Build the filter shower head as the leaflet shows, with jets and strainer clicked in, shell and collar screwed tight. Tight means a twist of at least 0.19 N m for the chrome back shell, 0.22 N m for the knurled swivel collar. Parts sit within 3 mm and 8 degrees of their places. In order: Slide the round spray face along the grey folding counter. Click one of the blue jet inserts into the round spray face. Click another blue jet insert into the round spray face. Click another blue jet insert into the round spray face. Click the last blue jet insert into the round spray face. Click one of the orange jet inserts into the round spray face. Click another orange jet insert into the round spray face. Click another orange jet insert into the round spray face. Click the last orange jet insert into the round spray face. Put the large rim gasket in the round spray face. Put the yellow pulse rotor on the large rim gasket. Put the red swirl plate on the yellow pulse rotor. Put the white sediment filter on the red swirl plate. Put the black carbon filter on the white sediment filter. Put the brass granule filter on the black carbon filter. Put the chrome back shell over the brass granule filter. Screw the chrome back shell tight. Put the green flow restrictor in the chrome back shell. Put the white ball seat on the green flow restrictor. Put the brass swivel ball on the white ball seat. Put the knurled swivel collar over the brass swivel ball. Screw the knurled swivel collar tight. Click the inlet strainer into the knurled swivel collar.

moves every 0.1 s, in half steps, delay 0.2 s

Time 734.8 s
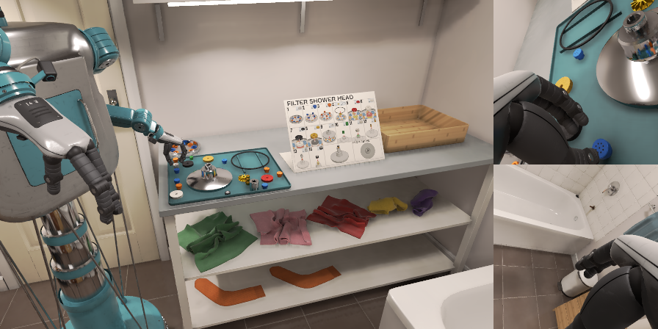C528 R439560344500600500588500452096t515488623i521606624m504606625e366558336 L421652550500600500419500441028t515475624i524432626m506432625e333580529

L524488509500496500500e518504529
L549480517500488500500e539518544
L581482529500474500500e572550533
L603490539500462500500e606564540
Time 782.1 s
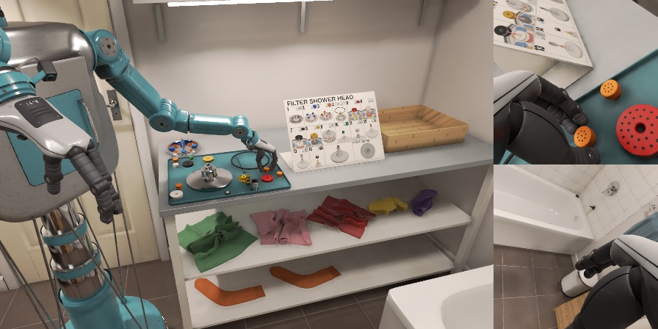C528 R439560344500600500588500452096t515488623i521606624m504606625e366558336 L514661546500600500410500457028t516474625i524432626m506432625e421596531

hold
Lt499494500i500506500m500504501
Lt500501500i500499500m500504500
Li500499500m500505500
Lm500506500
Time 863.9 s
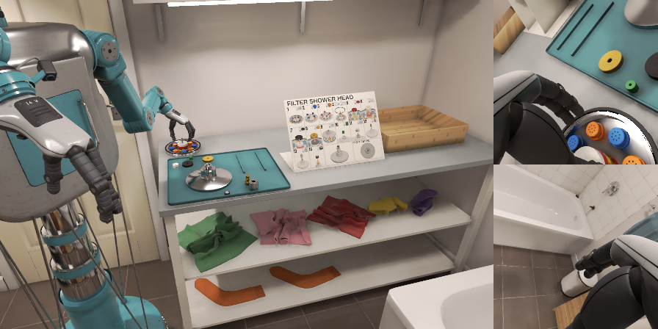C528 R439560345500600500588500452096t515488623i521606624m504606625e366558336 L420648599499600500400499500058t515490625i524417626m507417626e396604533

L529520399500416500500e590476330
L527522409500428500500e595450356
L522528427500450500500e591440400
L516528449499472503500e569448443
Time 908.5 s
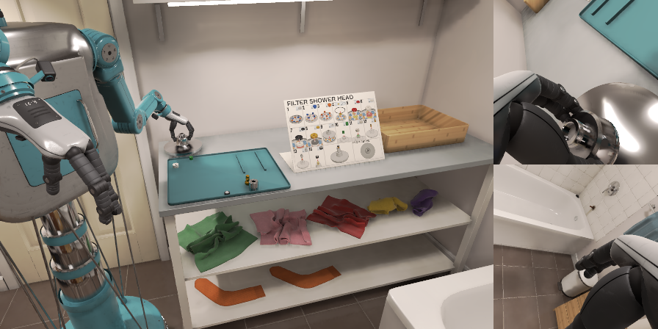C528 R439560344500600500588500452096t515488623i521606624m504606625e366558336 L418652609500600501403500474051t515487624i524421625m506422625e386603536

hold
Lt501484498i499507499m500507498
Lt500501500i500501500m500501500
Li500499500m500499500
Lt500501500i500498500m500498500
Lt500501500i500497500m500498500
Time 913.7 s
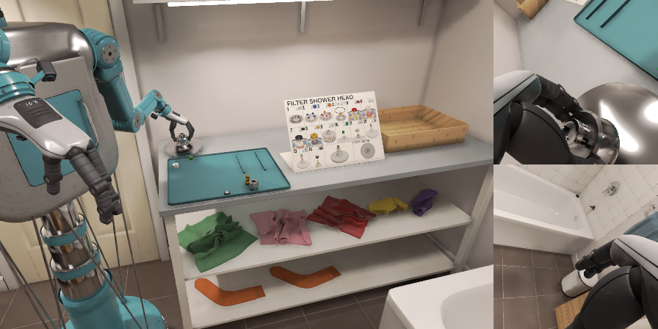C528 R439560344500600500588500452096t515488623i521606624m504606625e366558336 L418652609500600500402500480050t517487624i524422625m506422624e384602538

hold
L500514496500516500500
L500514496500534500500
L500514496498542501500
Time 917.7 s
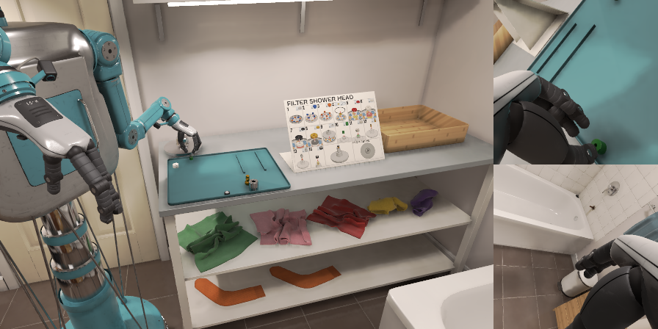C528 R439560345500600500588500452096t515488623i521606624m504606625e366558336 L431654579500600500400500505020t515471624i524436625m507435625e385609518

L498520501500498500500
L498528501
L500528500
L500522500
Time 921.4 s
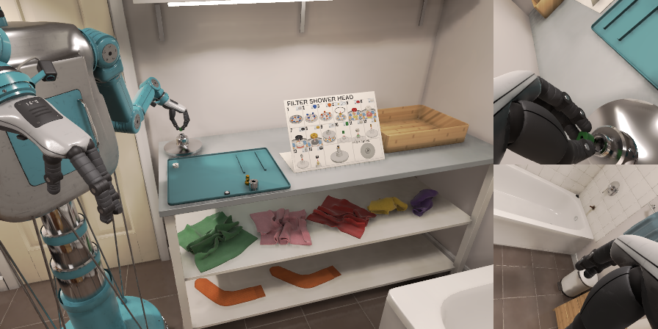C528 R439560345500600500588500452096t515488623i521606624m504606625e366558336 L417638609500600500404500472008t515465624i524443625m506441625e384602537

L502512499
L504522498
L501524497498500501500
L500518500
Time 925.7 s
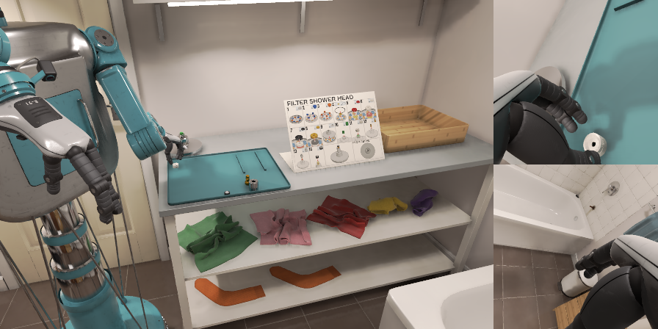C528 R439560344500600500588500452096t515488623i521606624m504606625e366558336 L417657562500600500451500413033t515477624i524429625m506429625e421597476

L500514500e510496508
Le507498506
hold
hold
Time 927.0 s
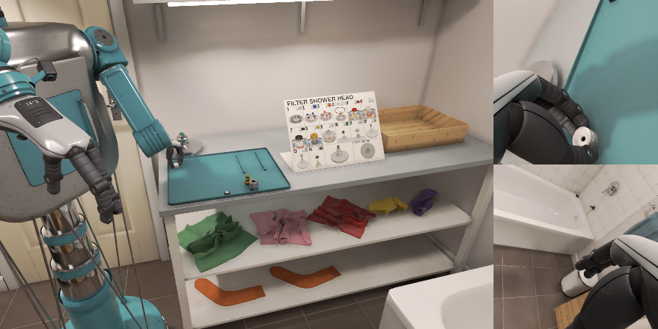C528 R439560344500600500588500452096t515488623i521606624m504606625e366558336 L417662563500600500451500413021t515471625i524436625m506436626e424596478

Lt500492498i500500499m500504499
Lt501489498i500501499m500505499
Lt500494499m500503500
Lm500504499
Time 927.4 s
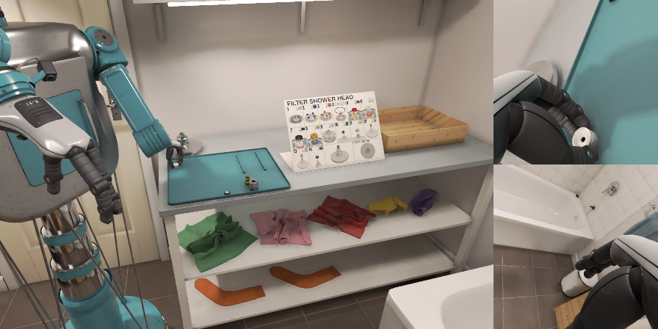C528 R439560344500600500588500452096t515488623i521606624m504606625e366558336 L417662563500600500452500413020t515472624i524437625m506436625e424596478

Lt500494499i499503500m500505499
Lt500493498m500505498
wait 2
L501470508e529488516
L501438522
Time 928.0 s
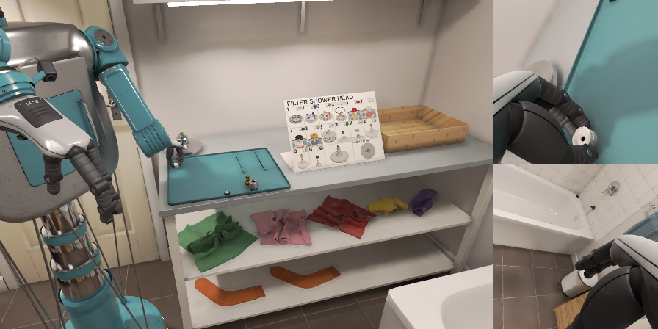C528 R439560344500600500588500452096t515488623i521606624m504606625e366558336 L417662563500600500452500413019t515470624i524437625m507437625e424596478

L500420555t501492498m499505498
L500418583t501491498i500503499
L500426607m499506498
L501440620t500491498e507508624
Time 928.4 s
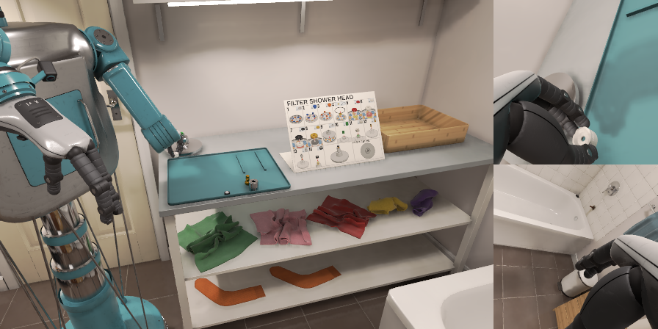C528 R439560344500600500588500452096t515488623i521606624m504606625e366558336 L417649570500600500451500413019t516470624i524437625m506437625e429595483

L501454624i499504499e501500629
L502468622
L503484599t500490498
L502496574
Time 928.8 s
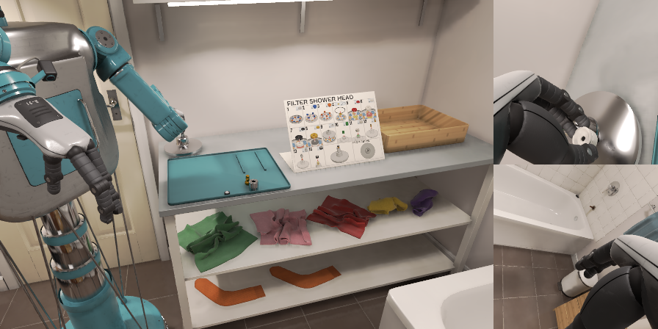C528 R439560345500600500588500452096t515488623i521606624m504606625e366558336 L417637595500600499452499413018t516470624i524437625m506437625e431596508

L502502539
Lt500490497
L500500500
hold
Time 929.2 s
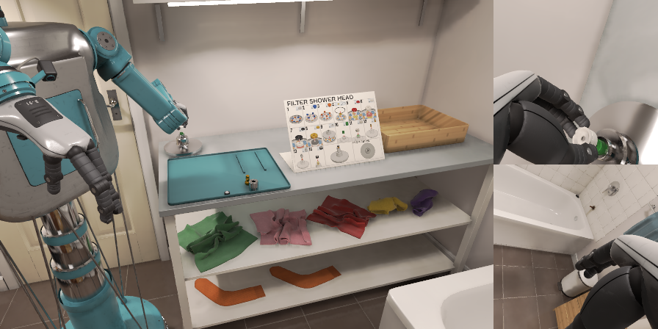C528 R439560345500600500588500452096t515488623i521606624m504606625e366558336 L418636608500600499451499413018t516470625i524437625m506437625e428595523

hold
L498512501
L496522500
L496526500
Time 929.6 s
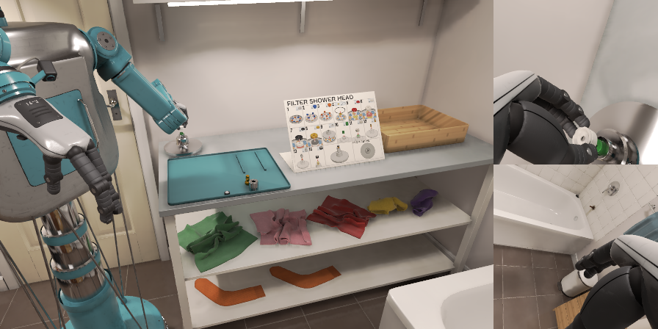C528 R439560345500600500588500452096t515488623i521606624m504606625e366558336 L418637608500600500452500413018t516470624i524437625m506437625e428595523

L498522501
L500516500
L502512499
L500508500m500507497
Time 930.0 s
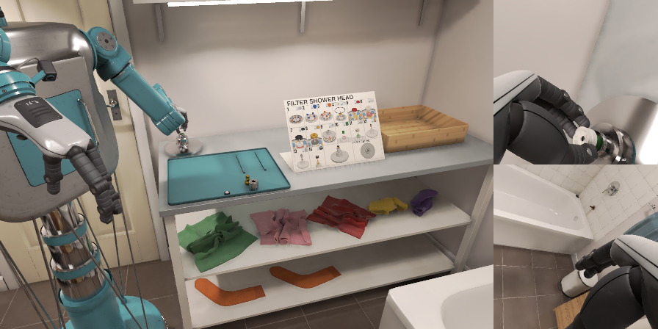C528 R439560344500600500588500452096t515488623i521606624m504606625e366558336 L417641609500600500452500412018t516470624i524437625m506437625e426597523

hold
hold
hold
Lt499495499i500502499m500503499
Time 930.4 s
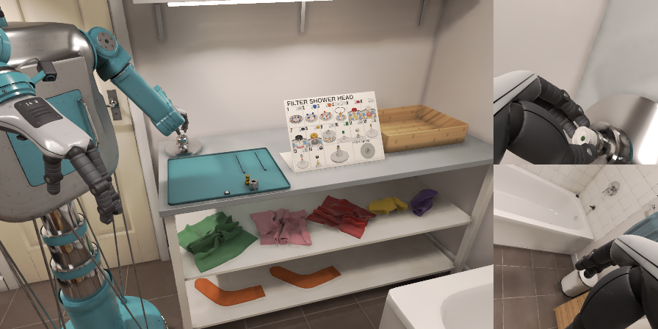C528 R439560344500600500588500452096t515488623i521606624m504606625e366558336 L417642608500600500452500413018t516470624i524437625m506437625e426597522

L500500500t499500500i500501500m500500501
Lt500501500i500499500m500499500
Lt500501500i500498500m500498500
Lt500502500i500497500m500498499
Lt500502500i500497500m500497500
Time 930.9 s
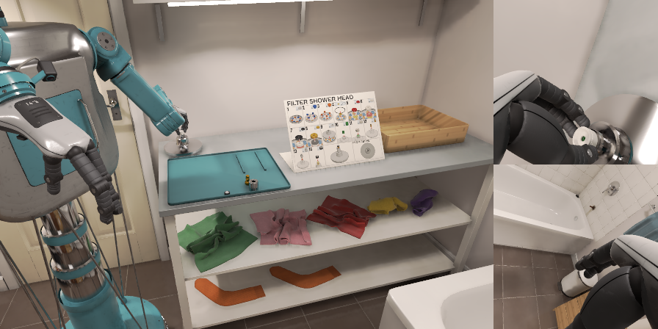C528 R439560344500600500588500452096t515488623i521606624m504606625e366558336 L417642608500600500452500413020t515471625i524437625m506436626e426597522

Lt500503500i500497500m500497500
Li500497500m500497500
hold
hold
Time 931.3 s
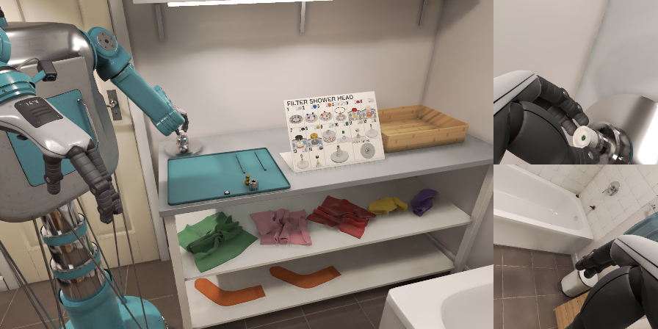C528 R439560345500600500588500452096t515488623i521606624m504606625e366558336 L417643608500600500452500413027t515475625i524432625m506432625e426597522

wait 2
L501470497e514490502
L508442490t500498500i500503500m501502500
L537440459500502500500t500495499i500502499
L567458426500506500500t500498500i500502500
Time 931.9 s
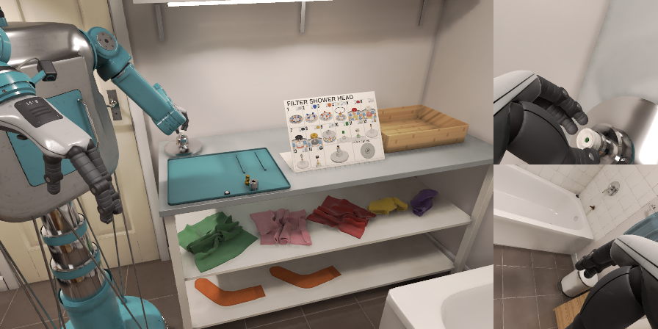C528 R439560345500600500588500452096t515488623i521606624m504606625e366558336 L417640608500600500452500413029t515475625i524431625m506431625e427596522

L584476405500508500500m500501500
L587488402500510500500e539476392
L587498402499510498500e532470391
L589502401499512498500e521468390
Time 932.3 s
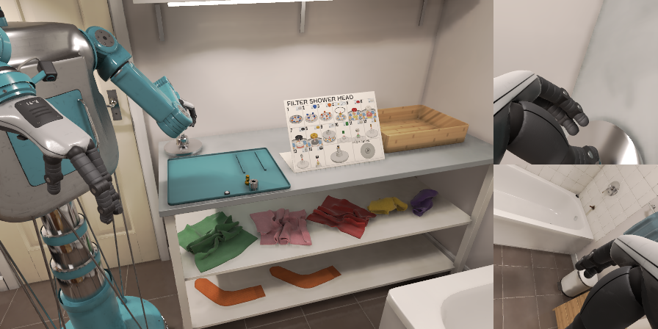C528 R439560344500600500588500452096t515488623i521606624m504606625e366558336 L432630592500600501448500415024t515473624i524433625m507433625e435593509

L588506399498512501500e509466393
L589508401498514501500e516448399
L587512402500514500500e533418408
L587514402500514500500e543392419
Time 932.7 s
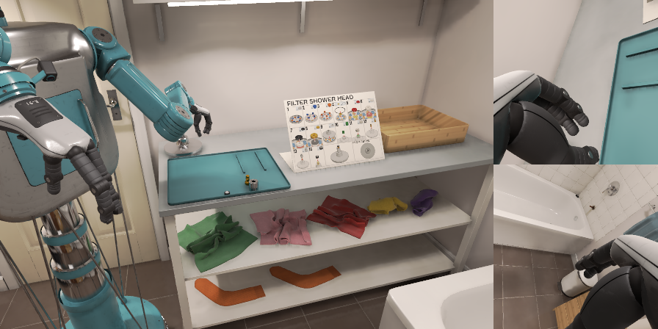C528 R439560344500600500588500452096t515488623i521606624m504606625e366558336 L450631571500600500441500419024t515473624i524434625m507434625e440587486

L587516402500512500500e538382434
L587518402500512500500e531384451
L587524402500512500500e523396468
L585528402500512500500e519410483
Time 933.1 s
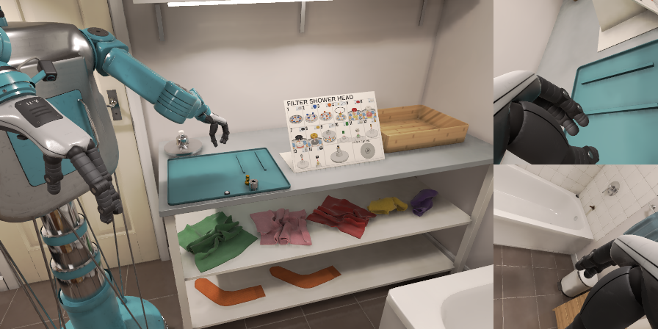C528 R439560344500600500588500452096t515488623i521606624m504606625e366558336 L469634550500600500433500425024t515473624i524434625m507434625e447566468

L583534406500510500500e516430497
L577540413500508500500e514454507
L558544434498506501500e510484513
L537544459e507508515
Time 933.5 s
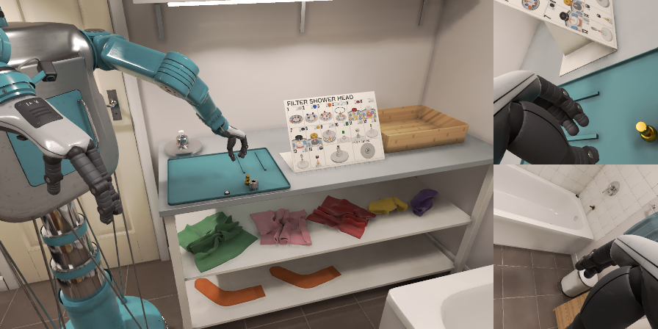C528 R439560344500600500588500452096t515488623i521606624m504606625e366558336 L487641530500600500428501431024t515473624i524434625m507434625e451547464

L516528482e505510511
L505510496
L500502500
hold
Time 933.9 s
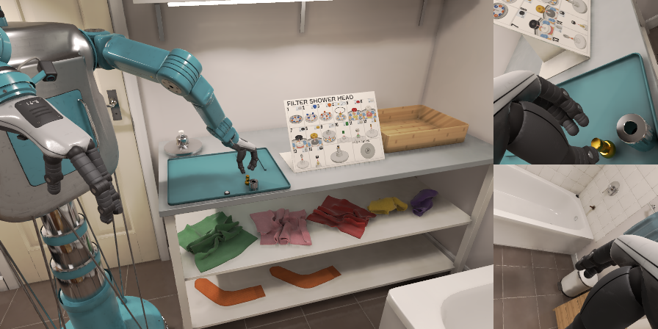C528 R439560345500600500588500452096t515488623i521606624m504606625e366558336 L494648522500600500426500432024t515473624i524434625m507434625e453546466

hold
hold
L500514500e500510504
L501528502502502499500e499522507
L501530502e500524511
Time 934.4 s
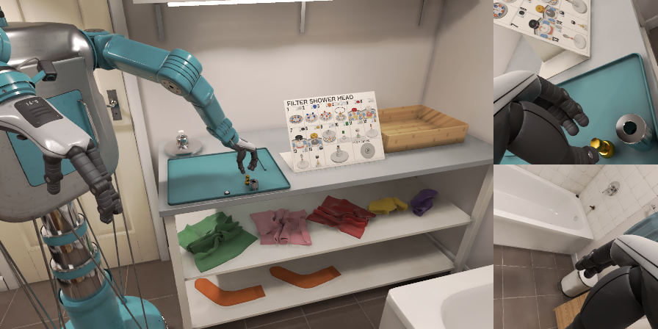C528 R439560345500600500588500452096t515488623i521606624m504606625e366558336 L494648522500600500426500432024t515473624i524434625m507434625e453546466

L498526501500500500500e502518510
L500520500e501514508
L500514500e501510506
L500506500e499506503
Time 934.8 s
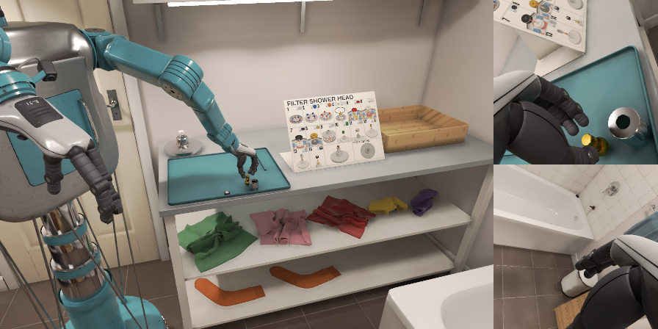C528 R439560345500600500588500452096t515488623i521606624m504606625e366558336 L494654522500600500426500433024t515473624i524434625m507434625e453550468

Le501502502
hold
Lt500497500i500503500m500503500
Lt500495500i500505500m500505500
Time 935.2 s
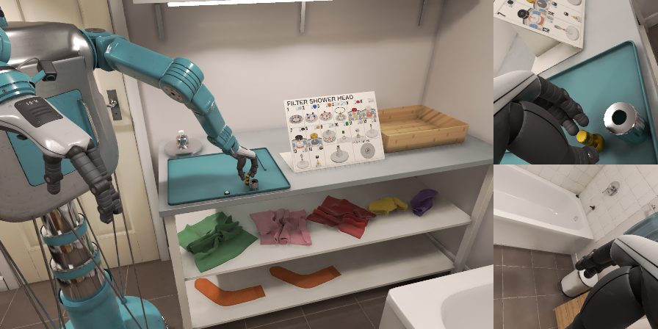C528 R439560345500600500588500452096t515488623i521606624m504606625e366558336 L493656522500600500426500433024t515473624i524434625m507434625e453552469

L500500500t500495500i500505500m500505500
Lt500495500i500505500m500505500
Lt500495500i500505500m500505500
Lt500495500i500505500m500505500
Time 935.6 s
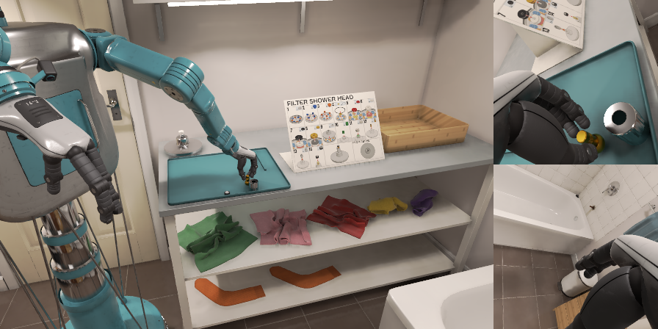C528 R439560344500600500588500452096t515488623i521606624m504606625e366558336 L494656522500600500426500433018t515470625i524437625m507437625e453552469

Lt500495500i500506500m500505500
Lt500499500i500501500m500501500
Lt500494498i499503499m500502499
Lt501489496i498504498m499504497
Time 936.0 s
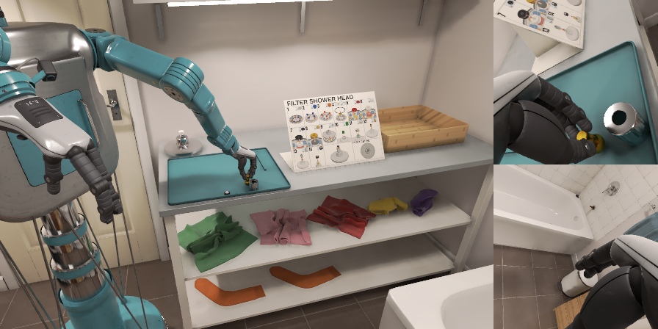C528 R439560345500600500588500452096t515488623i521606624m504606625e366558336 L494656522500600500426500433008t516465625i524442626m507442626e453552469

Lt501486495i498506498m499506497
Li499506497
Lt501487496i499508497m500507497
hold
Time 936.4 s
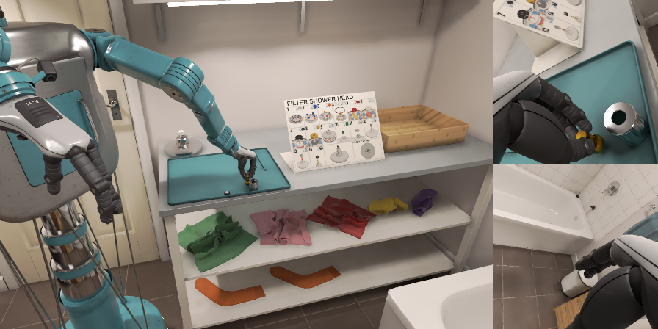C528 R439560345500600500588500452096t515488623i521606624m504606625e366558336 L494656522500600500426500433006t516463624i524443626m506443625e453552469

hold
L493472508e508470503
L482442519e513444505
L462426543500498500500e517434514
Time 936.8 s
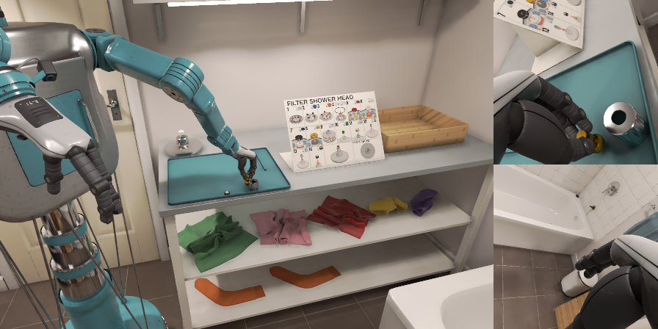C528 R439560345500600500588500452096t515488623i521606624m504606625e366558336 L494656522500600500426500433005t515463624i524443625m506443625e453552469

L442426566500496500500e520436526
L428436583500494500500e523452542
L422446590e523472556
L418458592501496502500e522486564
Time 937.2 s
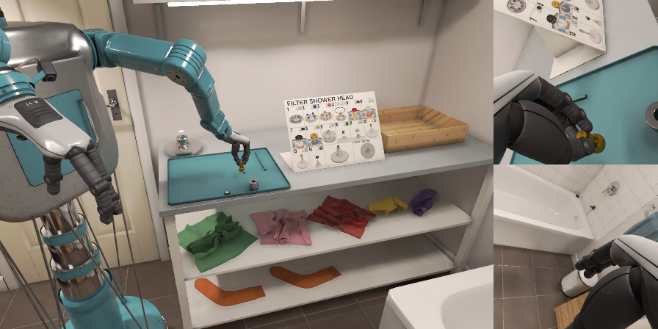C528 R439560344500600500588500452096t515488623i521606624m504606625e366558336 L486642531501600500427501432005t515463624i524443625m507443625e456539472

L416464595501494502500
L414470596500494500500
L415474598500494500500e515516592
L415480598500494500500e509520603
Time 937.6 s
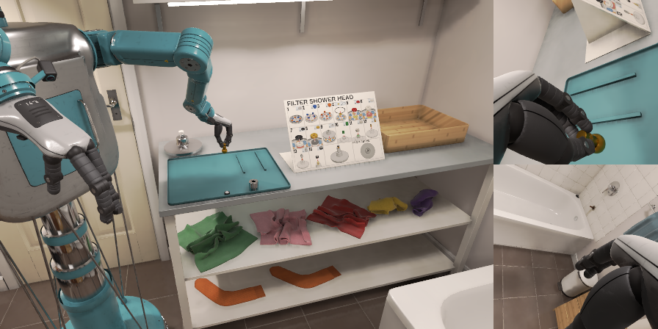C528 R439560345500600500588500452096t515488623i521606624m504606625e366559336 L469632550500600501429501429005t515463624i524443625m507443625e461536485

L413482598500494500500e502524607
L413484598500492500500e492530609
L413488598e483530613
L413492598501494502500e471520621
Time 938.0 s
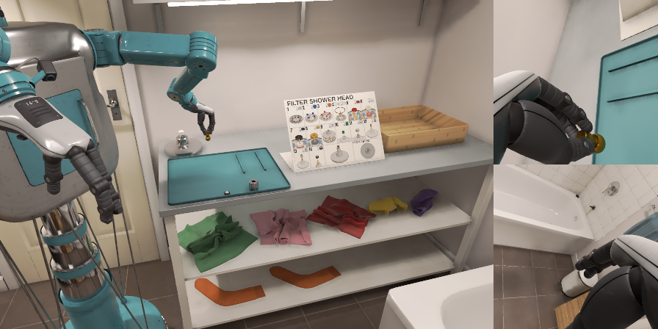C528 R439560345500600500588500452096t515488623i521606624m504606625e366558336 L453628568501600500432501427005t515463624i524443625m507443625e463540506

L413494598500494500500e460514621
L414500596500496500500e451518614
L418506592500496500500e442518605
L436514573e447512583
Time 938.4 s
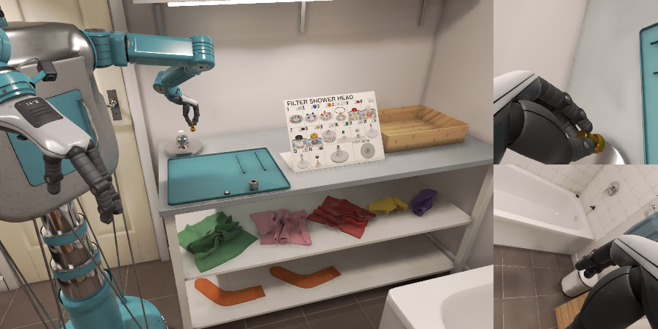C528 R439560345500600500588500452096t515488623i521606624m504606625e366558336 L432625592500600500436500423005t515463624i524443625m507443625e457545531

L455516551e455504562
L477512526e476502530
hold
hold
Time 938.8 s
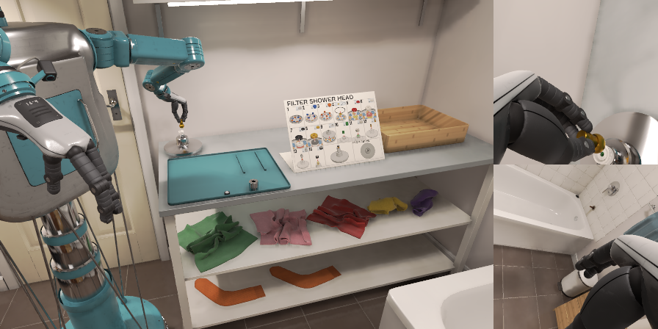C528 R439560345500600500588500452096t515488623i521606624m504606625e366558336 L419628606501600500437500422005t515463624i524443625m507443625e446547549

hold
hold
L500512500
L501522497
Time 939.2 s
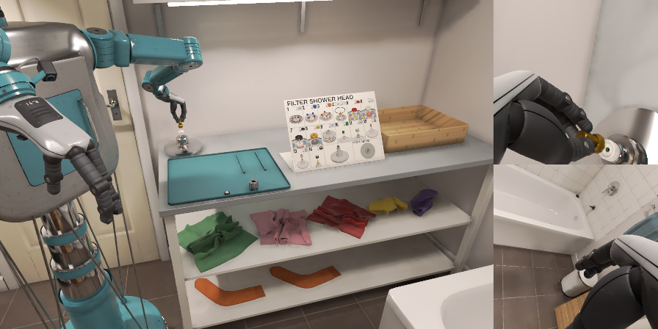C528 R439560344500600500588500452096t515488623i521606624m504606625e366558336 L417629608500600500437500422005t515463624i524443625m507443625e445548550

L500522500
L500518500
L500510500
L500504500
